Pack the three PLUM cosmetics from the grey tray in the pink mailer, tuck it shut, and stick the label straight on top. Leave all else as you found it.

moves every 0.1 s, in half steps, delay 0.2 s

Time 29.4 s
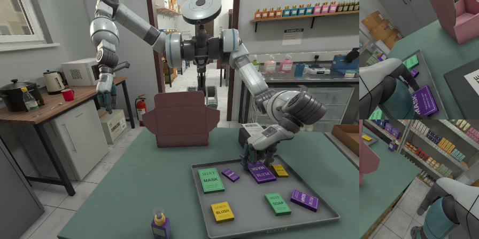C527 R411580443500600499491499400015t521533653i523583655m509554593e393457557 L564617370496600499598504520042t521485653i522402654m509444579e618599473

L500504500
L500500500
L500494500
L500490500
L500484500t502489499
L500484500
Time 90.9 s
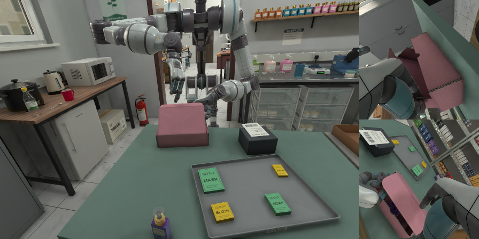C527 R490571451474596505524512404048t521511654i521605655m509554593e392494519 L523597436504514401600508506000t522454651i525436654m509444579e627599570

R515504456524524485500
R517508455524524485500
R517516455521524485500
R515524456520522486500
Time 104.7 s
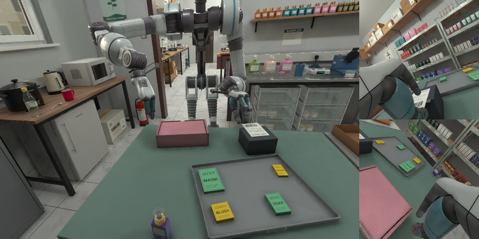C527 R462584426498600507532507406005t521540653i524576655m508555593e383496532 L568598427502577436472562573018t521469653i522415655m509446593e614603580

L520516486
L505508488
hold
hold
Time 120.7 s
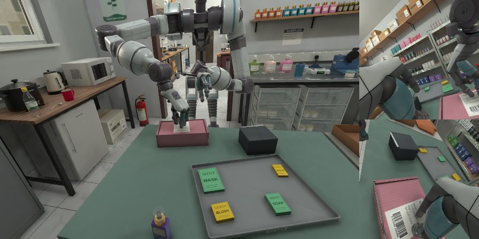C527 R493599428489599513564517425005t521540653i524576655m508555593e401503511 L528579460499577436475562574030t521477653i522407655m508446593e615602566

R497500503
R498494504i500501500
R499490514
R499490524
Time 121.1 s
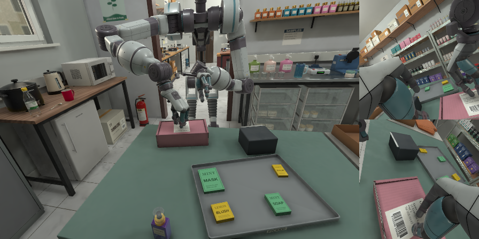C527 R493599429489599513564517425005t521540653i524576655m508555593e401503511 L528579460499577436475562574030t521477653i522407655m508446593e615602567

R499498533
R499508533
R500516521
R501518507
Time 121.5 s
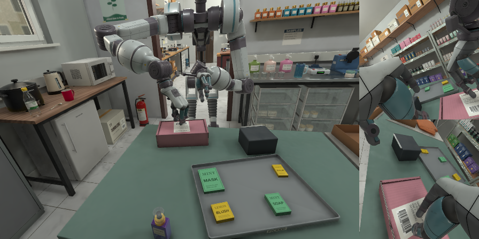C527 R493598434488599513564517425005t521540653i524576655m508555593e398502513 L528579460499577436475562574030t521477653i522407655m508446593e615602566

R500512500
R500508500 L500502500
hold
R498506501
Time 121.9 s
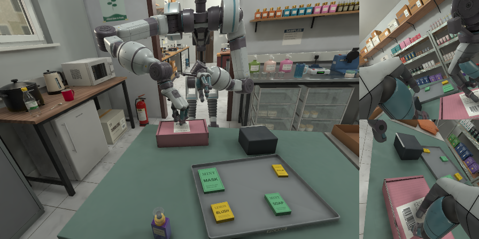C527 R493600435489599513564517425004t521540653i524575654m508555593e398503514 L528579460499577436475562574030t521477653i522407655m508446593e615602566

R498500501i499503501
R500492503
R499490514i499503501e493486504
R499490527i500501500
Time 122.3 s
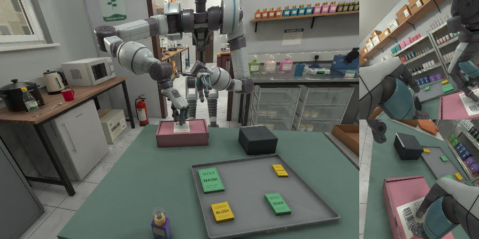C527 R493599435489599513564517425005t521540653i524575655m508555593e397503514 L528579460499577436475562574030t521477653i522407655m508446593e615602567

R500498534i500499500
R502506533
R498514520
R498518507
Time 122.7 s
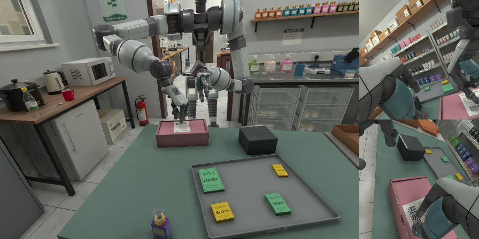C527 R493598441488599513564517426005t521540653i523577655m508555593e395502516 L528579460499577436475562574030t521477653i522407655m508446593e615602566

R500512500
R500510500i500501500
hold
Ri500503500
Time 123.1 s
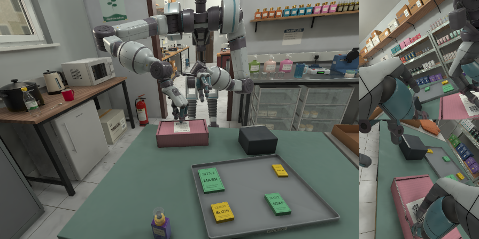C527 R493600442489599513564517425004t521540653i524574655m508555593e394503517 L528579460499577436475562574030t521477653i522407655m508446593e615602566

hold
hold
Ri499503501
Ri499504501
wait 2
L500498500
Ri499505501 L498498501
Ri499505502
L500500500
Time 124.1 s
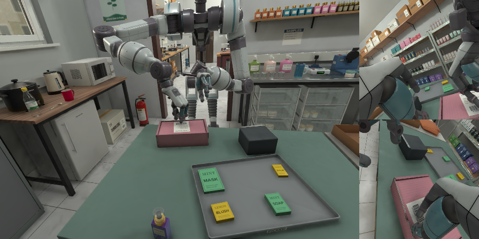C527 R493600442489599513564517425004t521540653i524575654m508555593e394503517 L528579460499577436475562574030t521477653i522407655m508446593e615602567

hold
Ri499506501
R498502501
R498492501
R497474503t500497500i499509501
R494456505t500493500i499508500
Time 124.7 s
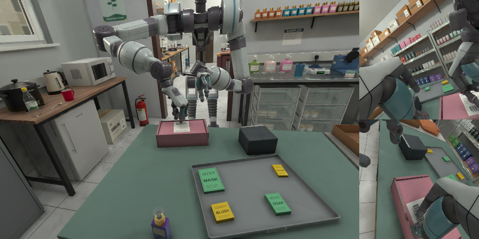C527 R493600443489599513564517425005t521540653i524576655m508555593e394503518 L528579461499577436475562574030t521477653i522407655m508446593e615602567

R483444514t500490500i499506499e480466520
R468438527t500489500i499506499e469462537
R454436536t500489500i499507499e459462551
R451440539
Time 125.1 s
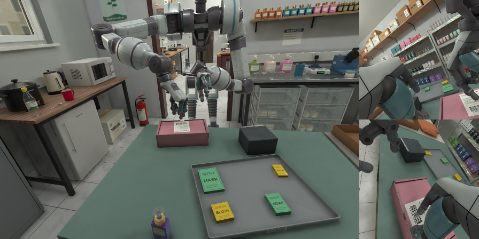C527 R491592444488599513565517426016t521534653i522586655m508555593e392499520 L528579460499577436475562574030t521477653i522407655m508446593e615602567

R459452535
R471462522
R486480512
hold
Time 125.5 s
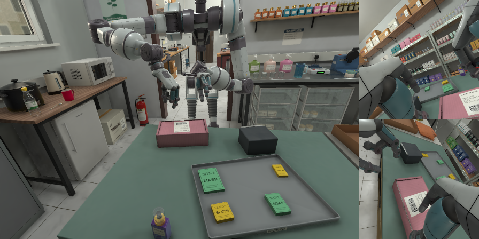C527 R482579452489599512564517425030t521523653i522592654m508555593e383492531 L528579461499577436476562574030t521477653i522407655m508446593e615602567

hold
hold
hold
hold
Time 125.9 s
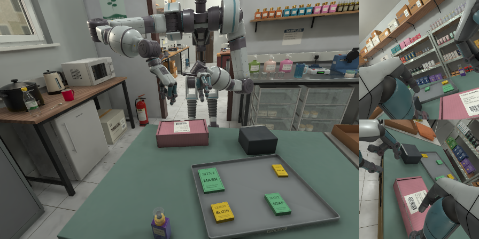C527 R480577453488599513565517426030t521523653i522593654m508555593e382491533 L528579460499577436475562574030t521477653i522407655m508446593e615602567

hold
hold
hold
hold
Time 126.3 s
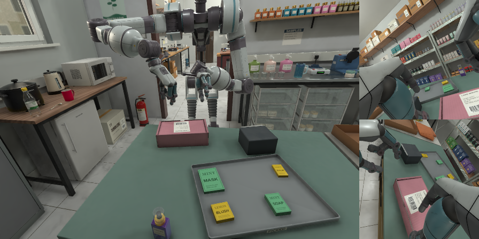C527 R480577453488598513564517426030t521523653i522593654m508555593e382491533 L528579460499577436475562574030t521477653i522407655m508446593e615602567

hold
hold
hold
hold
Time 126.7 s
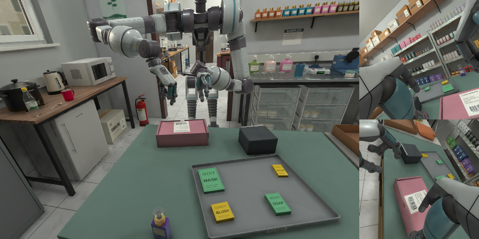C527 R480577453488598513564517426030t521523653i522593654m508555593e382491533 L528579460499577436475562574030t521477653i522407655m508446593e615602567

done
